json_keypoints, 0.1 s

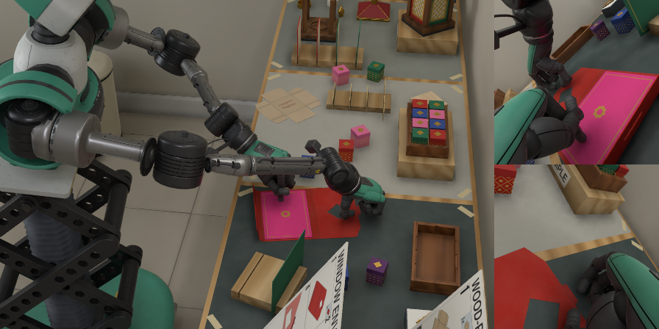R 709 -107 -2, -5 1 -100, 87 49 -4, 11, tips 18 28 106, 18 65 108, 6 44 75, -10 41 66, -22 39 59. L 530 -59 14, 23 -12 -97, -88 41 -26, 0, tips 36 -82 88, 17 -49 125, 6 -44 74, -10 -40 66, -22 -38 60. Base. Camera 507 -1488 1262, -3 78 -63, 100 2 -2
{"right": {"points": [715.2, -109.1, 118.3, 695.4, -115.0, -0.9, 722.4, -99.7, -2.1], "thumb": [17.7, 28.4, 106.1], "index": [17.8, 65.3, 107.8], "middle": [6.5, 43.6, 74.5], "ring": [-9.7, 40.6, 66.2], "little": [-21.6, 39.1, 59.0]}, "left": {"points": [502.6, -44.9, 130.2, 521.7, -54.9, 11.8, 539.2, -63.0, 16.9], "thumb": [36.3, -82.2, 87.9], "index": [16.9, -49.5, 125.0], "middle": [6.1, -43.5, 74.2], "ring": [-9.9, -40.1, 66.5], "little": [-21.9, -38.3, 60.2]}, "base": [0.0, 0.0, 0.000]}

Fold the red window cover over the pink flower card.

{"right": {"points": [716.5, -109.3, 114.8, 696.4, -115.3, -4.3, 723.7, -99.7, -5.6], "thumb": [16.9, 27.7, 105.9], "index": [17.8, 65.4, 107.9], "middle": [6.4, 43.7, 73.8], "ring": [-9.8, 40.8, 65.4], "little": [-21.2, 39.1, 58.4]}, "left": {"points": [503.4, -45.0, 117.6, 520.2, -53.4, -1.4, 537.8, -61.6, 3.4], "thumb": [35.0, -82.9, 87.2], "index": [17.5, -45.5, 123.8], "middle": [5.9, -43.6, 74.4], "ring": [-9.9, -40.1, 66.4], "little": [-22.1, -38.3, 60.6]}, "base": [0.0, 0.1, 0.000]}
